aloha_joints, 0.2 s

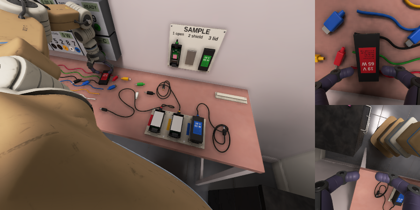R joints 135 36 -112 132 -70 30 55, 290 -234 206, 0 0 -100, -64 77 0, 27, tips 0 -22 130, 0 21 130. L joints 106 76 -128 57 -69 15 23, 295 680 31, 5 2 -100, -64 77 -2, 49, tips 0 33 131, 0 -32 131. Torso joints 602. Base. Head 42 54. Camera 70 51 525, 43 39 -81, 67 -74 0
[1.847, 1.328, -2.231, 1.003, -1.205, 0.263, 0.404, 0.39, 0.000, 0.033, 0.131, 0.000, -0.032, 0.131, 2.359, 0.624, -1.962, 2.300, -1.215, 0.524, 0.957, 0.22, 0.000, -0.022, 0.130, 0.000, 0.021, 0.130, 0.602, 0.000, 0.000, 0.000, 0.733, 0.942]

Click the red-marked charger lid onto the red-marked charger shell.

[1.815, 1.321, -2.232, 0.992, -1.177, 0.276, 0.411, 0.39, 0.000, 0.033, 0.131, 0.000, -0.032, 0.131, 2.359, 0.623, -1.962, 2.300, -1.215, 0.524, 0.957, 0.21, 0.000, -0.022, 0.130, 0.000, 0.021, 0.130, 0.602, 0.000, 0.000, 0.000, 0.733, 0.942]
